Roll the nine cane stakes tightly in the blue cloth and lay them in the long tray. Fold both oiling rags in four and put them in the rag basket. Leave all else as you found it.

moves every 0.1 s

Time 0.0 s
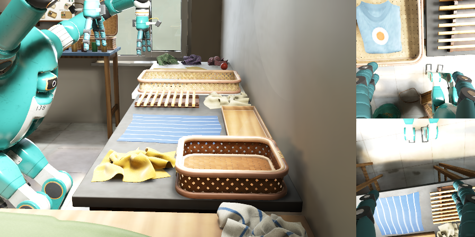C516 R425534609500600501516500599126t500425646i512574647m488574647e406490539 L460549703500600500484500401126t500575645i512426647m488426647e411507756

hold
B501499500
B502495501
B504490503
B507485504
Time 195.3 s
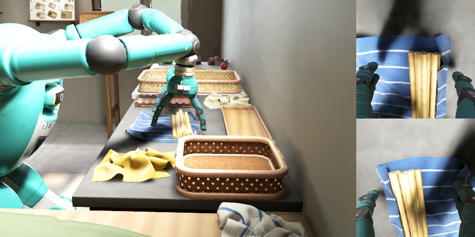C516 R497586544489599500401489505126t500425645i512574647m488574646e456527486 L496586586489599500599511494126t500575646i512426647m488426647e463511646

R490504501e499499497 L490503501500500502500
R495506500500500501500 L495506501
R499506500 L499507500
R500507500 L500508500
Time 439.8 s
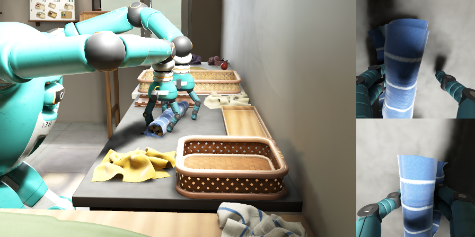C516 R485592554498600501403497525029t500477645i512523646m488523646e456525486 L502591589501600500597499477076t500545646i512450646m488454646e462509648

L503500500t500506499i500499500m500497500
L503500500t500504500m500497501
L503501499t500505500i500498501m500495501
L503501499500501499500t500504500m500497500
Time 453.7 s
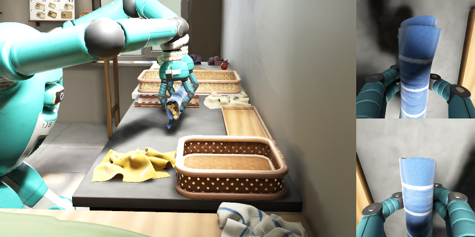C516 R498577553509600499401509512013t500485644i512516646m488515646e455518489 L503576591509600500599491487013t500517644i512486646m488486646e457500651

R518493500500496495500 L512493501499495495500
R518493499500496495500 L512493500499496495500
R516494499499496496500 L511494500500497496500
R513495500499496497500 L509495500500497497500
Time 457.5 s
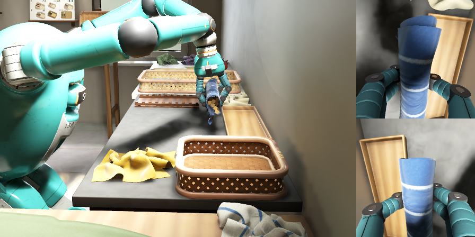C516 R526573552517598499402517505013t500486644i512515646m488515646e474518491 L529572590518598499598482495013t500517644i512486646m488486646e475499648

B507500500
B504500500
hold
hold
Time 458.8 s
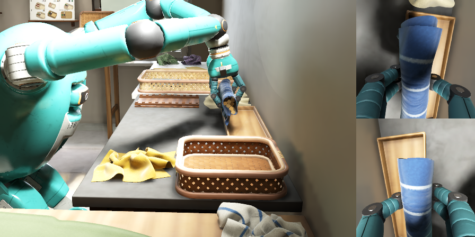C516 R539574551523597499403523505012t500486644i512515646m488515646e478520495 L541573589523597499597477495013t500517644i512486646m488486646e480502644

R527501500500500495500 L527502500499500495500
R523503500500500495500 L524503500500500495500
R519506499500499496500 L520506499500500496500
R516508499500500497500 L516508499500500497500
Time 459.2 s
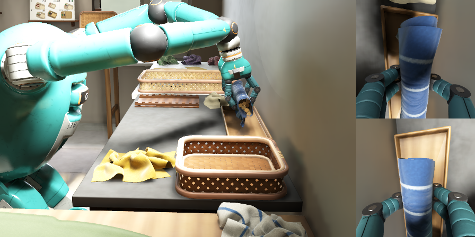C516 R550575551529596499404529504012t500486644i512515646m488515646e479522500 L552574589529596498596471495013t500517644i512486646m488486646e482507640

R515509499500500497500 L514510499500500497500
R513509499500500497500e502502506 L513509500500500497500
R509510500500500498500 L509510500
R505509500 L505510500500500499500
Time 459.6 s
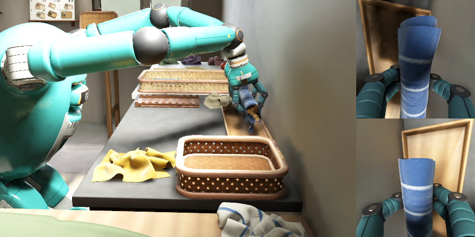C516 R555580551532595499405532505012t500486644i512515646m488515646e480524503 L558579588532595498595468495013t500517644i512486646m488486646e484511638

R502508500 L502508500
R499507500500500501500 L499507500500500501500
R495506500500500503500 L496506500500500503500
R494505500500500505500 L494505500500500505500
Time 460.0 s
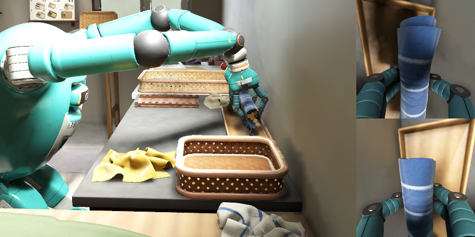C516 R556583551531595498405531505012t500486644i512515646m488515646e481526503 L558582588531595498595469495013t500517644i512486646m488486646e485513637

R494504501501500506500 L493505501500500506500
R494505501501500506500 L494505501500500506500
R494505500500500505500 L495505500500500505500
R495505500500500505500 L495505500501500505500
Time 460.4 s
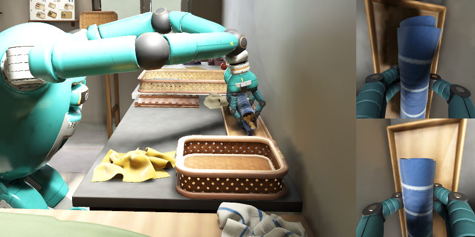C516 R552585551522598499403522505012t500486644i512515646m488515646e481527505 L555584589522598498597478495013t500517644i512486646m488486646e485515636

R495505500500500506500 L495505500501500506500
R496505500500500505500 L496506500500500505500
R497505500500500504500 L497505500500500504500
R498505500500500504500 L497505500500500504500
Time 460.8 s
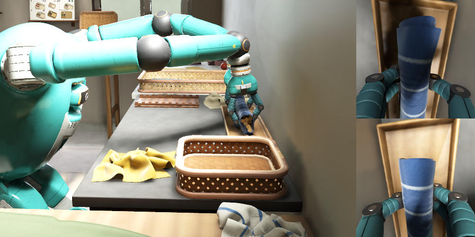C516 R551588551515599499401515505012t500486644i512515646m488515646e481529507 L553587589515599499599485495013t500517644i512486646m488486646e486517634

R498504500500500504500 L498505500500500504500
R498504500500500504500 L498504501500500504500
R499503500 L499503500
R499502500500500502500 L499503500501500501500
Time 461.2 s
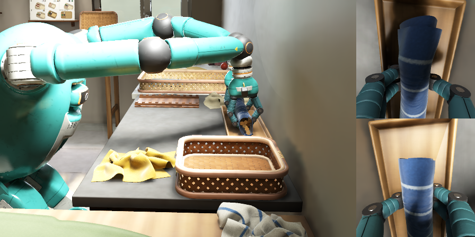C516 R550589551510600499401510505012t500486644i512515646m488515646e482530510 L552588589510600499599490495013t500517644i512486646m488486646e487519633

L500502500501500501500
hold
hold
hold
hold
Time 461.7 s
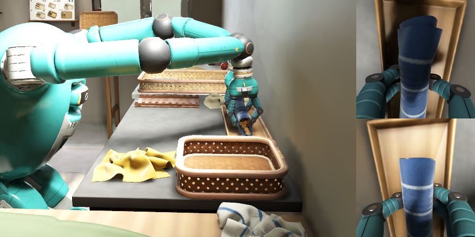C516 R549590551508600499400508505012t500486644i512515646m488515646e482531511 L552588589509600500599491495013t500517644i512486646m488486646e487520632

R500501500 L500502500
R500502500 L500503500500500501500
R500502500500500501500
R500502500 L500504501500500502500
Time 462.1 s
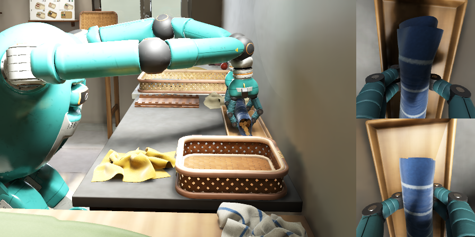C516 R549590551508600499400508505012t500486644i512515646m488515646e482531511 L552589589508600500600492495013t500517644i512486646m488486646e487520631

R500502500501500501500
L499503500
Lt500496500i500504499m500504499
Lt500498500i500503499m500503499
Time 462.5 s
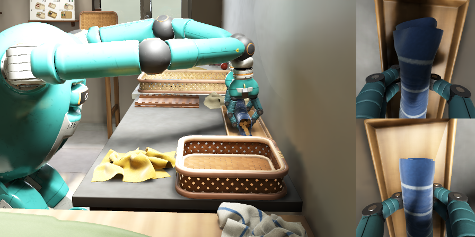C516 R549590551507600500400507505012t500485644i512515646m488515646e482531511 L552589589507600500600493495013t500517644i512487646m488487646e487521631

Ri500492498
Rt500507498 Lm500502499
Rt500504499i500496499m500497499 Lt500499500i500501500m500500499
R501502500500500501500t500497501i500502500m500502500 Lt500502500i500496500m500496500
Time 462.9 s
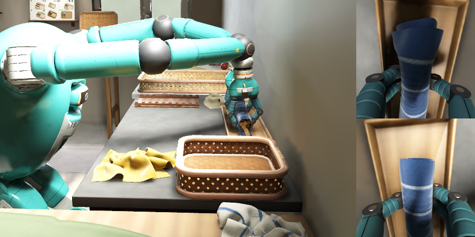C516 R549590551507600500400507505013t500485644i512515646m488515646e482531511 L552589589507600500600493495015t500518644i512486646m488486646e487521631

Rt500495502i500504501m500504501 L500503500500500501500t500503501i500494501m500495501
R500502501500500501500t500492502i500506501m500506501 Lt500504501i500493500m500493501
Rt500493501i500505501m500506501 L500502500500500501500t500504501
R500500500500499501500t500494500i500504500m500505500 L500500500500500501500t500504501i500496500m500495500
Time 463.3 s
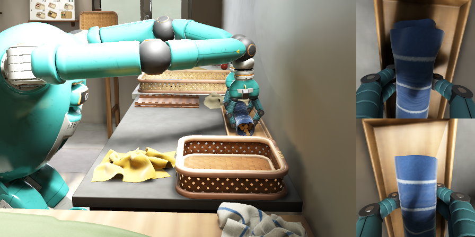C516 R549591551506600500400506505025t500478646i512520647m488520647e482532513 L552590589506600500600494495024t500522645i512480646m488481646e487522630

Rt500498500m500503500 L500500500500500501500m500496500
R500500500500500501500t500498500i500503500m500502500 L500501500500500501500t500503500i500497500m500494500
Rt500499500i500502500 L500501500500500501500t500501499
R500500500500500501500t500498500i500503500m500503500 L500501500500500501500t500502499i500497500m500494500
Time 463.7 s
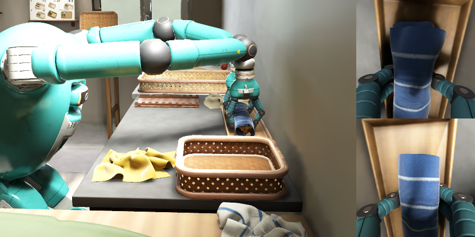C516 R549591551504600500400504504032t500475646i512524647m488523647e482532514 L552590589504600500600496495032t500525645i512476646m488476646e487522629

Lm500494501
Rt500497500i500503500m500503500 Lt500503500i500497500m500493501
Rm500502500
Rt500497500i500503500m500503500 Lt500503500i500497500m500493501
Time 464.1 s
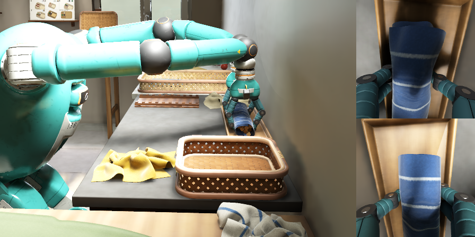C516 R549591551504600500400504504037t500472646i512526647m488526647e482532514 L552590589503600500600497495038t500528645i512473647m488472646e487523629

hold
R500500500500500501500t500497500i500503500m500503500 Lt500503500i500497500m500493501
L500501500500500501500
R500500501t500497500i500504500m500503500 Lt500503500i500497500m500493501
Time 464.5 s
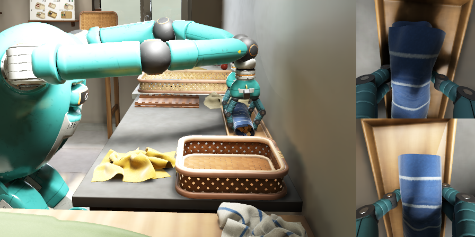C516 R549591551503600500400503504043t500469646i512529647m488529647e482532515 L552590589503600499600497495044t500531645i512470647m488468647e487523628

Ri500503500
Rt500497500i500503500m500503500 Lt500503500i500497500m500494500
hold
hold
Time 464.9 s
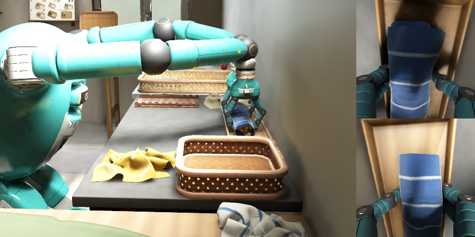C516 R549591551503600500400503504049t500466646i512532647m488532647e482532515 L552590589502600499600498495050t500533645i512468647m488464646e487523628

hold
Lm500498501
Lm500499501
Lm500500501
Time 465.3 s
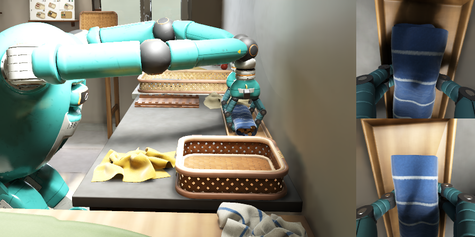C516 R549591551503600500400503504049t500466646i512533647m488532647e482532515 L551590589502600499600498495051t500534645i512467647m488464647e487523628

hold
Rt500499500i500502500m500502500 L500501500t500501500i500498500
hold
Rt500497500i500503500m500503500 Lt500503500i500497500m500497500
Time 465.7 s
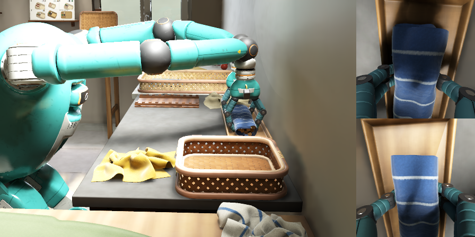C516 R549591551503600500400503504051t500465646i512534647m488534647e482532515 L551590589502600499600498495052t500535645i512466647m488465647e487523628

hold
hold
hold
Rt500498500i500502500m500502500 Lt500502500i500498500m500496500
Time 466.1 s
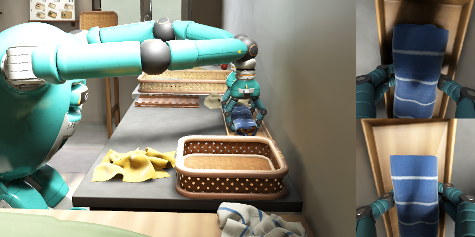C516 R549591551503600500400503504055t500463646i512535647m488535647e482532515 L551590589502600499600498495055t500537645i512465647m488464646e487523628

Lm500495500
Rt500497500i500503500m500503500 Lt500503500i500497500m500493500
Li500496500
Li500497500m500494501
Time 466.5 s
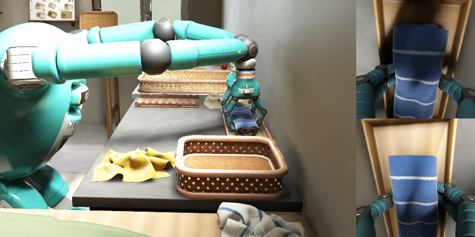C516 R549591551503600500400503504060t500461646i512538647m488538647e482532515 L552590589502600499600498495061t500540645i512462647m488462646e487523628

Li500499500m500494501
Rt500498500i500502500m500502500 Lt500502500i500498500m500493501
L500501500
Rm500502500 Lm500493500
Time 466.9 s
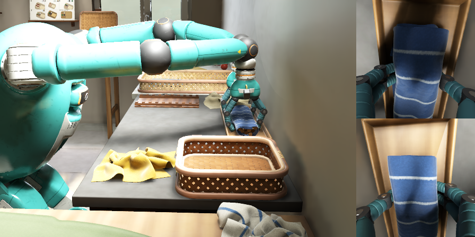C516 R549591551503600500400503504063t500459646i512539647m488539647e482532515 L552590589502600499600498495064t500541645i512461646m488460647e487523628

hold
Rt500498500i500502500m500502500 Lt500502500i500498500m500492500
R501500500m500502500 L500501500m500492500
Rt500497500i500503500m500503500 Lt500502500i500497500m500491500
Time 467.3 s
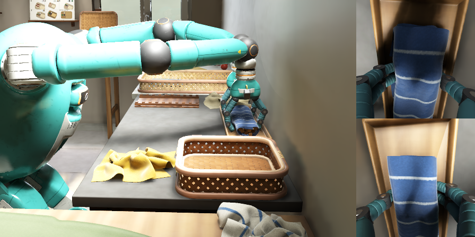C516 R550591551503600500400503505066t500457646i512541647m488541647e482532516 L552590589502600499600498495067t500543645i512459646m488457647e487523628

Rt500498500
hold
hold
Lm500496500
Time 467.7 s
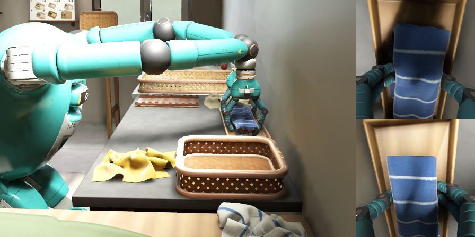C516 R550591551503600500400503504069t500456646i512542647m488543647e482532516 L552590589502600499600498495070t500543645i512457646m488455647e487523628

hold
hold
Lm500497500
hold
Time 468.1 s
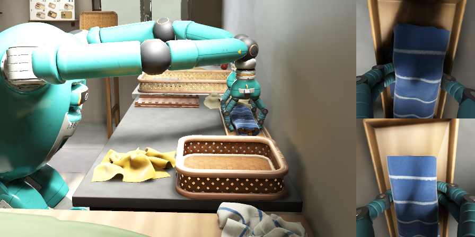C516 R550591551503600500400503504069t500456646i512542647m488543647e482532516 L552590589502600499600498495070t500544645i512457646m488455647e487523628

Rt500501500i500499500m500499500 Lt500499500i500501500m500499500
Rt500504500i500497500m500497500 Lt500497500i500502500m500501500
R500500500500500501500t500502500i500498500m500498500 L501501500500500501500t500492500i500506500m500505500
R501500500500500502500t500503500i500498500m500498500 Lt500488499i500509500m500509500
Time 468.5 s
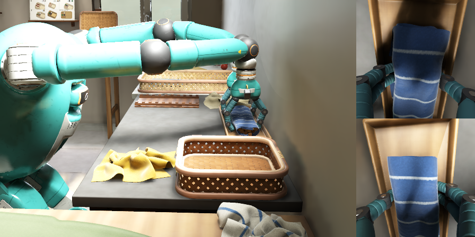C516 R550591551502600500400502504066t500458646i512541647m488541647e482532516 L552590589501600499600499495063t500539645i512460646m488457646e487524627

R501500500500500502500t500508499i500494499m500493499 L502501500500500501500t500486498i500511499m500512499
R501500500500500502500t500513498i500490499m500489499 L502501501500500501500t500488498i500510499m500512499
R501501500t500514498i500488499m500488499 L501501500500500501500t500492499i500508499m500509499
R500501501500500501500t500512498i500489499m500490499 Lt500498500i500504500m500504500
